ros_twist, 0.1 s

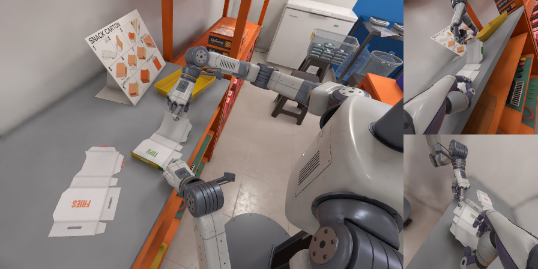R 553 -87 81, 1 7 -100, -2 100 7, 30, tips 16 16 107, 16 78 108, 6 44 75, -10 40 66, -21 39 60. L 446 102 -8, 22 -14 -97, -82 50 -26, 0, tips 33 -78 95, 29 -109 122, 6 -41 64, -10 -37 59, -22 -37 54. Base. Camera 282 397 579, 24 -65 -72, -88 -45 11

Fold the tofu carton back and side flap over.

right_twist: {linear: {x: -0.005, y: 0.187, z: 0.082}, angular: {x: 0.00, y: 0.00, z: 0.00}}
right_gripper: {position: 0.029}
right_thumb: {thumb_x: 0.000, thumb_y: 0.000, thumb_z: 0.000}
right_index: {index_x: 0.000, index_y: 0.000, index_z: 0.000}
right_middle: {middle_x: 0.000, middle_y: 0.000, middle_z: 0.000}
right_ring: {ring_x: 0.000, ring_y: 0.000, ring_z: 0.000}
right_little: {little_x: 0.000, little_y: 0.000, little_z: 0.000}
left_twist: {linear: {x: 0.000, y: 0.000, z: 0.000}, angular: {x: 0.00, y: 0.00, z: 0.00}}
left_gripper: {position: 0.000}
left_thumb: {thumb_x: 0.000, thumb_y: 0.000, thumb_z: 0.000}
left_index: {index_x: 0.000, index_y: 0.000, index_z: 0.000}
left_middle: {middle_x: 0.000, middle_y: 0.000, middle_z: 0.000}
left_ring: {ring_x: 0.000, ring_y: 0.000, ring_z: 0.000}
left_little: {little_x: 0.000, little_y: 0.000, little_z: 0.000}
cmd_vel: {linear: {x: 0.000, y: 0.000}, angular: {z: 0.00}}
